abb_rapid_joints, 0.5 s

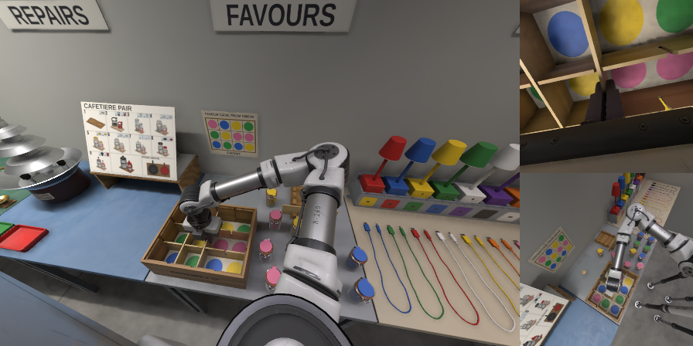R joints 10 101 -105 127 -91 71 105, 481 296 813, 0 0 -100, 17 -98 0, 3. Torso joints 615. Base. Camera 249 26 1413, 70 23 -67, 31 -95 0
MoveAbsJ [9.9,100.5,-105.4,126.7,-90.6,71.4,105.5], vmax, fine, tool0;
g_MoveTo 3.1;
Set_torso [614.6];
Set_base [0.0,0.0,0.0];

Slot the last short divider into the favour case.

MoveAbsJ [9.9,100.5,-105.5,126.8,-90.7,71.3,105.6], vmax, fine, tool0;
g_MoveTo 28.1;
Set_base [-0.1,0.0,0.0];
